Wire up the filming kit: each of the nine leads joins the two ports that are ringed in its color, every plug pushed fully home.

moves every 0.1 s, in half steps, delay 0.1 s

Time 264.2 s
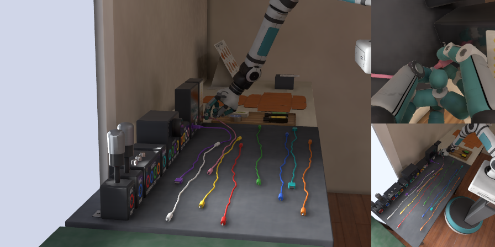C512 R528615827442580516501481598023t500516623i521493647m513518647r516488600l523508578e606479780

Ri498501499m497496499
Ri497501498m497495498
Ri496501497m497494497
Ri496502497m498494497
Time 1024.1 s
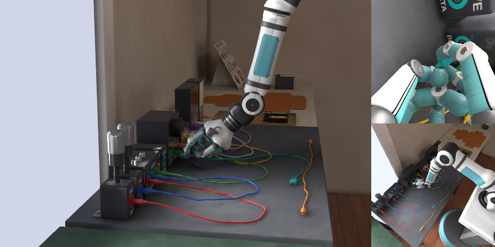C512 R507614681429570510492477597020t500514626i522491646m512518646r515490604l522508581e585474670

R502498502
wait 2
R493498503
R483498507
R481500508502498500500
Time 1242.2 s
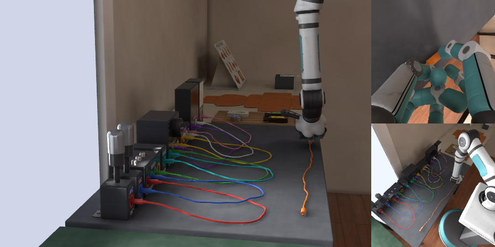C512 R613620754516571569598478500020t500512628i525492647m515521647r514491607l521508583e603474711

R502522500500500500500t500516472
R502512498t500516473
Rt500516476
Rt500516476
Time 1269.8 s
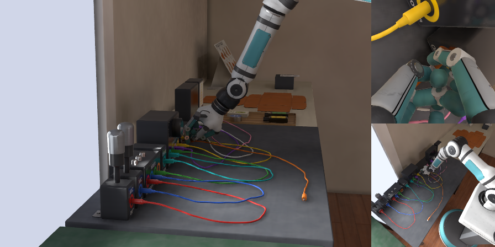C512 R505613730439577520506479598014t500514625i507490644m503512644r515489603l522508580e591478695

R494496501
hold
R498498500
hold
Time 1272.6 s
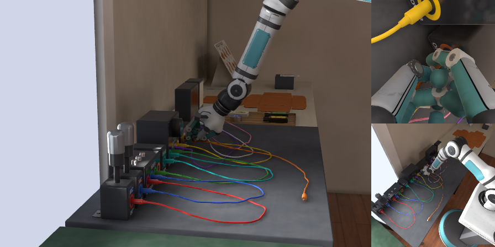C512 R506613729439576524510478597014t500515624i506490643m503512644r515489602l522508579e591477694

R494498501
R494498501
R494496501
R496496501
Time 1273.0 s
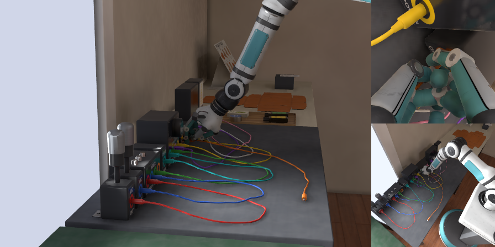C512 R504613730439576524510478597015t500515624i505490642m502512644r515489602l522508579e591478694

hold
hold
R496496501
R492496501
R490496502
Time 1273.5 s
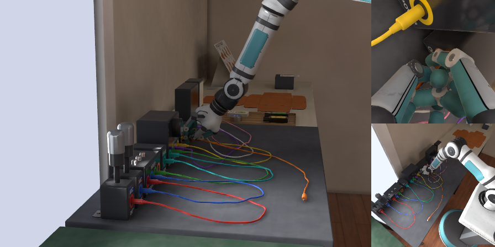C512 R504613730439576524511478597015t500515624i504490642m502512643r516489602l522508579e591478694

R490496502
R492496500
hold
hold
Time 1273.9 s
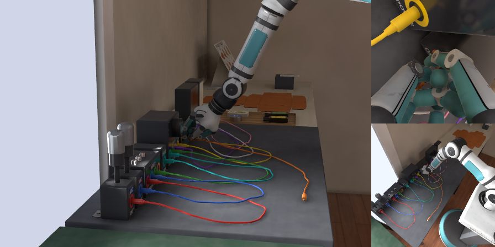C512 R503613730439576524511478597015t500515623i502490641m501512643r515489602l522508579e591478694

hold
R494496499
R493496497
R491498496t500513476i521507508m514501505
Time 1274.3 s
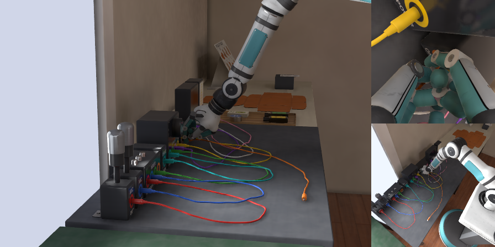C512 R503612730439576524511478597015t500515624i502491641m501512643r516489602l522508579e590478693

R491498496i526509510m522502507
R491496498t500513478i527509510m524504507
R488492502500500502500i527509508m522501505
Ri528509507m519497503
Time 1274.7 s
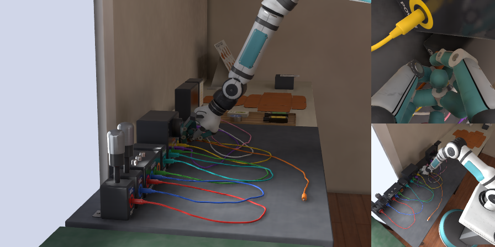C512 R504613729440576523510478597020t500515623i510494645m510517648r516489601l522508579e590479693

Rt500513477i527509506m517494501
hold
hold
R486490503
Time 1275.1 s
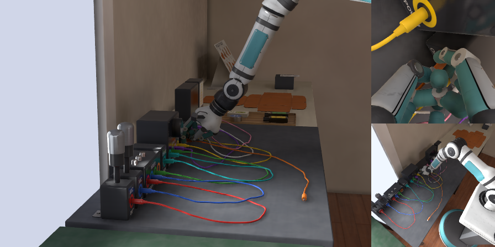C512 R504614729440577523511479597021t500515624i515494647m512517649r516489602l522508579e590479693

R492492501500500502500
R496494501500500500500
R498494500
R496494501
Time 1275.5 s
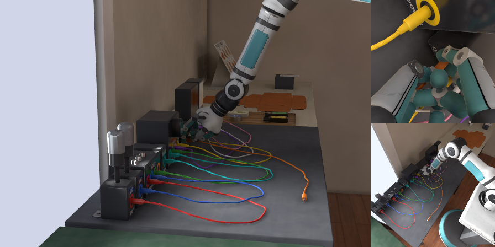C512 R505614728440577523511479597024t500515623i520495649m517518650r516489601l522508579e590478693

Ri490499496m507493499
Ri488499495m503493498
Ri489500495m502494498
Rt500513478i504499500m502512499
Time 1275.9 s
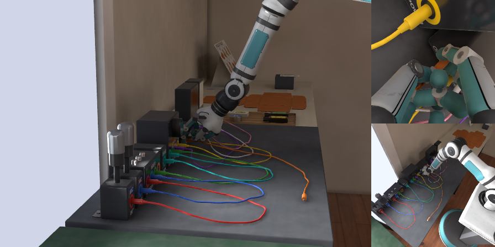C512 R505614729440577523511479597023t500515623i518493648m517517650r516488601l523508578e590478693

Ri513499502m499513499
Ri517501503m498514499
Rt500513477i520501504m501511498
Ri523500506m502499498
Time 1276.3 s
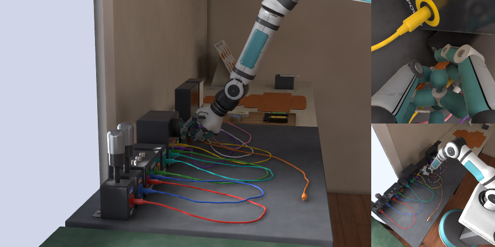C512 R505614728440577523511479597028t500515623i519493646m515528648r516488601l523508578e590478693

Ri524499506m502494499
Rm501492500
Rt500513478i521498505
Ri520497505
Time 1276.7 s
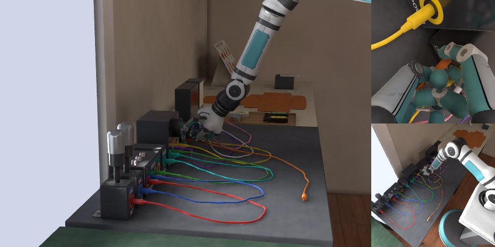C512 R506614728440577523510479597027t500515623i524493649m517525647r516488601l523508578e591478693

Ri519496505
Ri518495504
Rt500513477i518495504
Ri518495504
R494494501500500500500
R502494502499494496500t500513478i518495503
R513494502497490493500
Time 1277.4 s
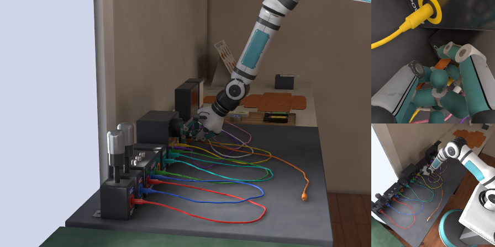C512 R506614728440577523510479597026t500516623i524492649m516523647r516488601l523508578e591478693

R518494501496488491500i516496502
R520496500496488491500i508499501
R520500500496488489500t500512477i496502500
R518504501496488489500i489504498
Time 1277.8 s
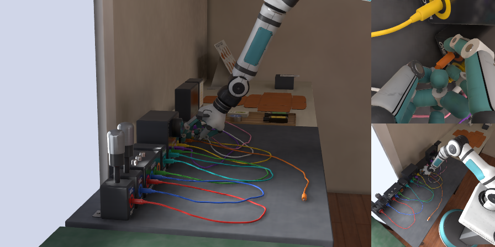C512 R510614728444581515499481598026t500516624i537489651m516523647r516489601l523508578e593475696

R516504501496488491500
R514506501497490493500
R510504500499494494500
hold
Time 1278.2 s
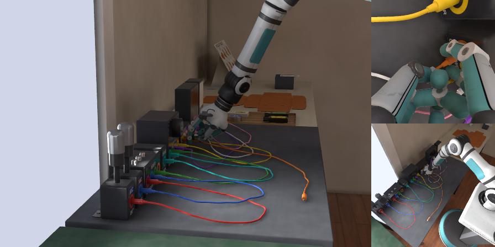C512 R512615729449585509491484598027t500515623i527492650m516523647r516488601l523508578e593475698

hold
hold
Ri490503500m494491501
R502498500i488503499
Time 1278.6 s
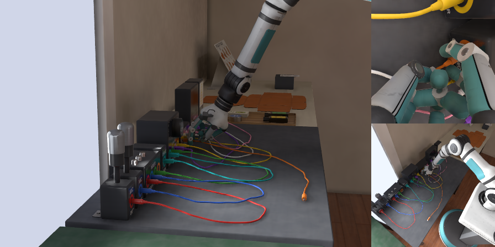C512 R513615728449586509490484598026t500515622i525493650m516522647r516488601l523508578e593475698

Ri487503497m494491500
Ri484504494m493490498
Ri488504495m492489496
Rm493490496
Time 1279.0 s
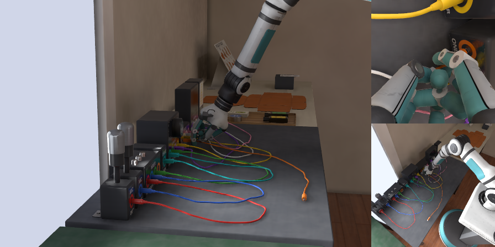C512 R512615728449586509490484598016t500515623i509497646m507510647r516488601l523508578e593475698

hold
Rm494489495
Rm493487493
Rm493486492
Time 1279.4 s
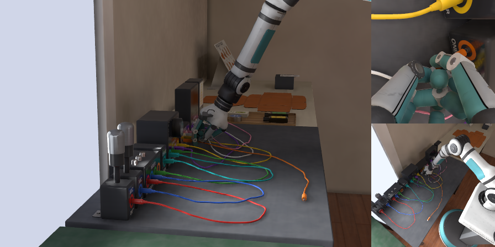C512 R512615728449586509490484598013t500516622i507496646m504507646r516488600l523508578e593475698

Rm497494496
Rm499497498
R504498499m499498498
R498496498
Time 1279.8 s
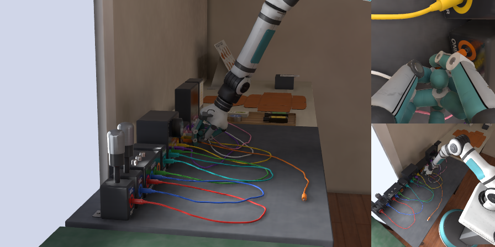C512 R512615728449586509490484598013t500516622i507496646m503506646r516488600l523508578e593475698

R492494500m499497498
R488492500
R486492501
R484494501m502495498
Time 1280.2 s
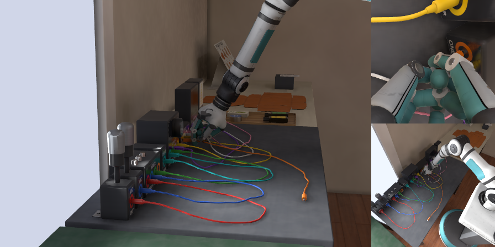C512 R511614729450586509490484598012t500516622i505495644m502506645r516488600l523508578e593476697

R488496500m501495498
R492496500t500512478r496495493
Rm503494499
Rm505492498
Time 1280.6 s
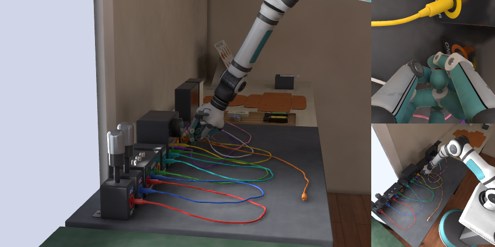C512 R509615729450586509490484598012t500516621i504494644m501506644r516488600l523508577e593477697

Rm506490498
R494494501m508488498
Rm509487498
R490494500
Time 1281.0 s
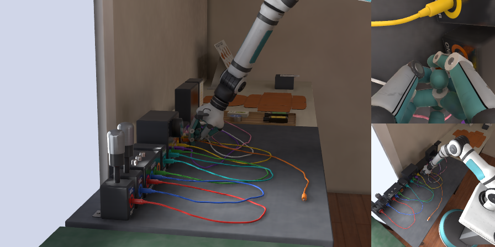C512 R509615729450586509490484598011t500516622i505494645m501505645r516488600l523508577e593477697

R484494501m510487496
R482494501m510487495
R484494501m510488494
R486494499m511489495
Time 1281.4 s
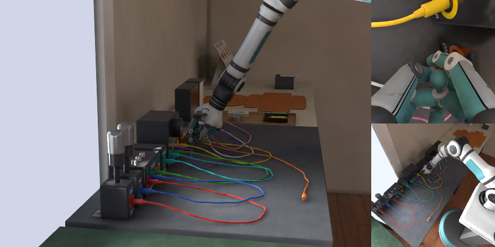C512 R508615729450586509490484598010t500516621i504492644m501503643r516488600l523508577e592478697

Rm512490497
Ri501508500m513492500
Ri501507500m514493502
Rm515493503
hold
R489494498m515493503
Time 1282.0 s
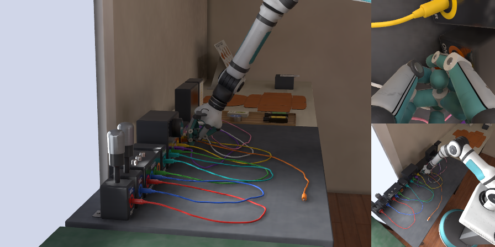C512 R508615729450586509490484598010t500516621i504492645m501503643r516488600l523508577e592478697

R493494497m516494503
R497492496m517495503
R499494496i500507499m517496502
R501494496m517496501
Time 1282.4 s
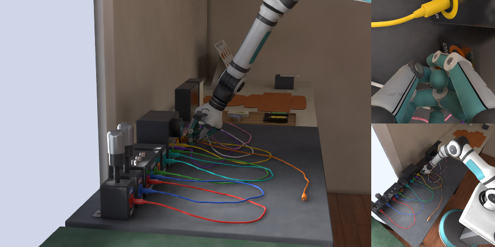C512 R508615729450586509490484598011t500516622i505493646m502504645r516488600l523508577e592477697

Rm516495499
Rm514494498
Rm512493497
R497492496m511492498
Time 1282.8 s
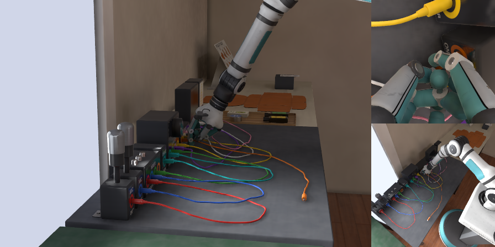C512 R509615729450586509490484598013t500516621i507494646m504505644r516488600l523508577e593477697

Rm509491499
Rm508490500
Rm506488499
Ri511501501m511505501
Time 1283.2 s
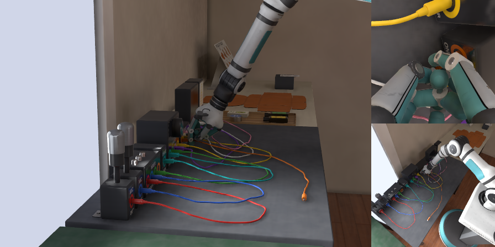C512 R509615729450586509490484598012t500516622i507493646m503504644r516488600l523508577e593477697

Rm510505501
Ri511501501m510505501
Ri511501500m511505500
Ri512503499m512504500
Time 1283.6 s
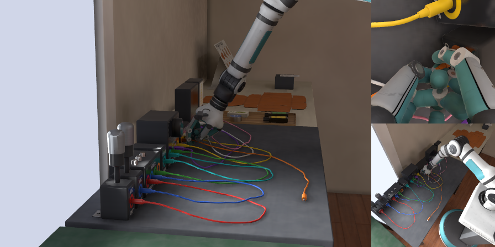C512 R509615729450586509490484598014t500516621i516493647m504507642r516487600l523508577e593477697

Ri512503499m513503500
Ri511502498m513503499
Ri511499499m514503499
Ri507497501m517504502
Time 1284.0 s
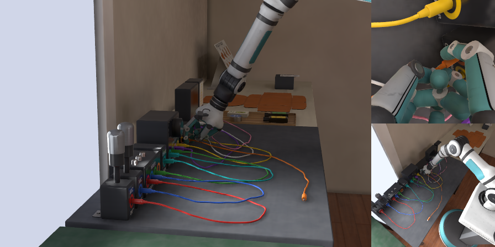C512 R509615729450586509490484598017t500516622i528495645m507510639r516488600l523508577e593477697

Ri494497502m510512508
Rm511515509
Rm510517508
Rm503507504
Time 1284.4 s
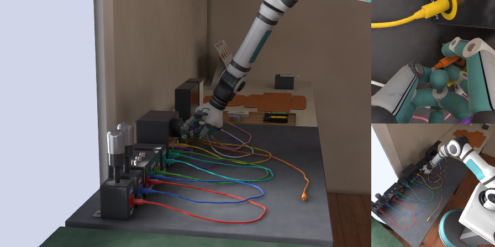C512 R508614728449586509490484598028t500516621i527491647m519523644r516487600l523508577e592477697

Rm497498502
Rm493491500
R510490498m492490499
R518478497500500502500m497496499
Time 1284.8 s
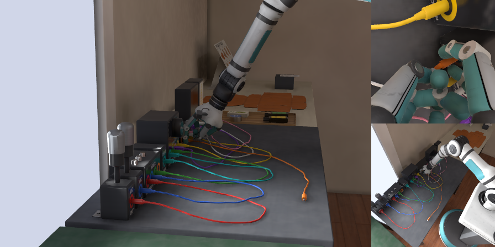C512 R508614729449586509490484598028t500516622i525492647m518524647r516488599l523508577e593477697

R520476498499500504500m500500499
R521484502500500508500m502502500
R519488505502500510500
R517488505502500512500
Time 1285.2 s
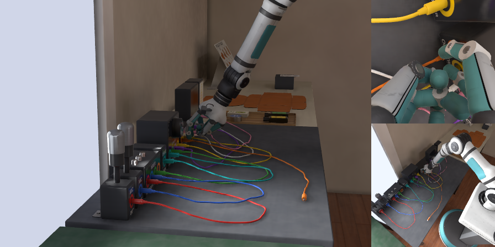C512 R511610729447584509491484598025t500516621i525492647m514520646r516487599l523508577e595472698

R518486509503502518500
R519486513504502520500
R517490513503502518500m500501500
R512492510503502514500
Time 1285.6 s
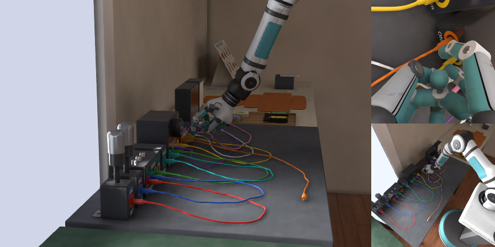C512 R515607731436576512494480598026t500516621i525492647m515521646r516487599l523508577e597470700

hold
hold
hold
Rt500510484r496496498
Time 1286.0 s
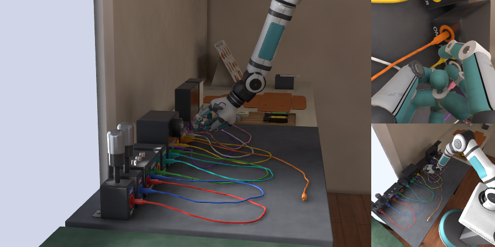C512 R516607732433573513496479598026t500516621i525492647m515521646r516487599l523508577e598470701

Rt500485517r493500512
Rt500479515r492501514
Rt500480512r492501513
Rt500483505r496502510
Rt500484504r499502508
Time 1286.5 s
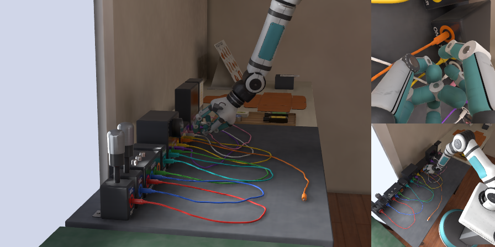C512 R516607732433573513496479598013t500498636i525492647m515521646r509488615l521507588e598470701

Rt500489502r499502507
Rr499502507
Rt500499499r498502507
Rt500498502r498502507
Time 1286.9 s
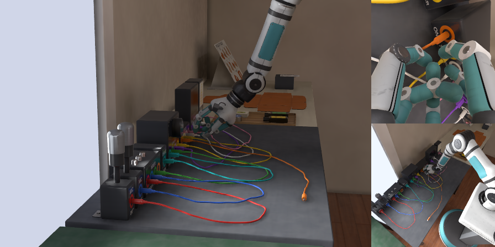C512 R516607732433573513496479598020t500484640i525492647m515521646r507491626l520507593e598470701

Rt500492507
Rr499502503
hold
R504498497500498500500
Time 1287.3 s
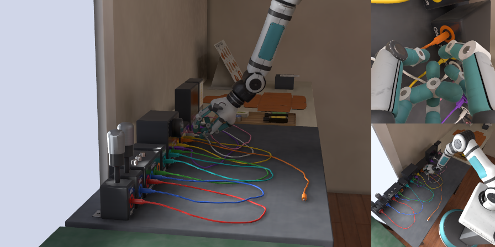C512 R516607732433573513496479598023t500477646i525492647m515521646r505493631l520507593e598470701

R512498486500494500500
R521496472500488500500
R534496451500480502500
R543496435500472502500
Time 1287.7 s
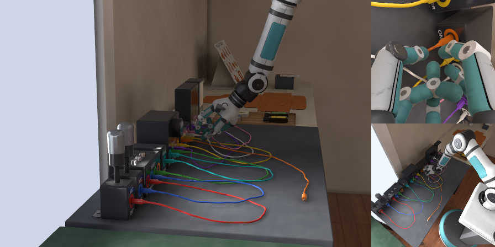C512 R519606727432573508489479597023t500476647i525492647m515521646r505493631l520507593e598467700

R550496421500466500500
R554494417500464500500
R555496414500464500500
R553496413498464500500
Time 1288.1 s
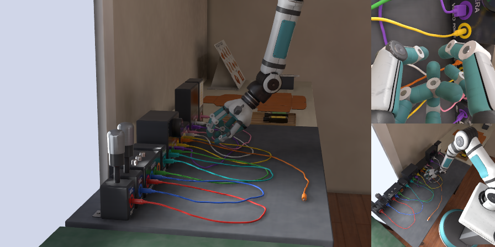C512 R528606712432573494469478593023t500476647i525492647m515521646r505493631l520507593e600464699

R553496413498462500500
R553498415500462500500
R553498413500462500500
R551498413498462500500
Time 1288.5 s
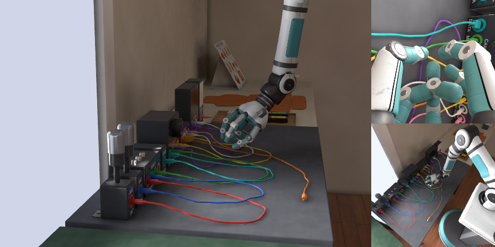C512 R539605693436573476445478581023t500476647i525492647m515521646r505493631l520507593e600460697

R551498413498464500500
R551500413498464500500
R551500413500462500500
R551500413500462500500
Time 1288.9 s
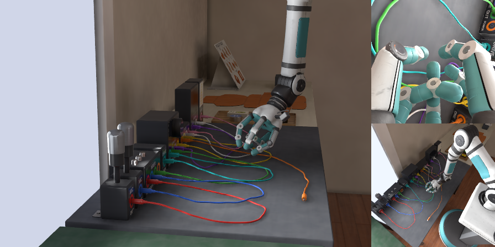C512 R550605673445573459425478563023t500476647i525492647m515521646r505493631l520507593e599459692

R548502412498464500500
R548504412498464500500
R548504412498462500500
R550502411498462500500
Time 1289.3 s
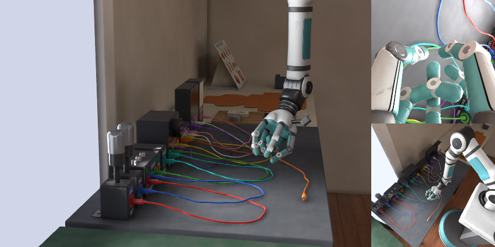C512 R561606654458572446411478540023t500476647i525492647m515521646r505493631l520507593e596459685

R548502412500464500500
R548504412500464500500
R545504416498466500500
R541502425498470500500
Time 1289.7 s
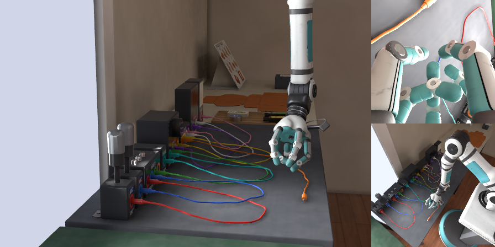C512 R573607631476572435403478511023t500476647i525492647m515521646r505493631l520507593e591460670

R532500443500476500500
R521500461500484500500
R511500482498492500500
hold
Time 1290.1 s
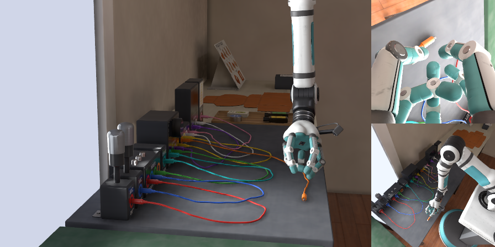C512 R579608620486572433402478497023t500476647i525492647m515521646r505493631l520507593e591461663

hold
hold
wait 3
R503498504
hold
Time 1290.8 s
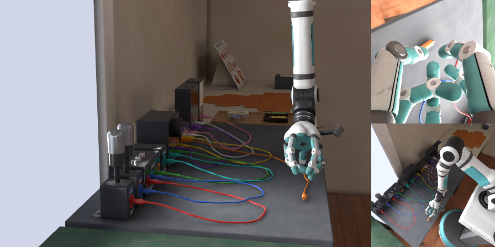C512 R579608620487572432403478496023t500476647i525492647m515521646r505493631l520507593e590461663

hold
hold
Rt500519498r505492488
Rt500528488r507490485
Rt500534475r506491485
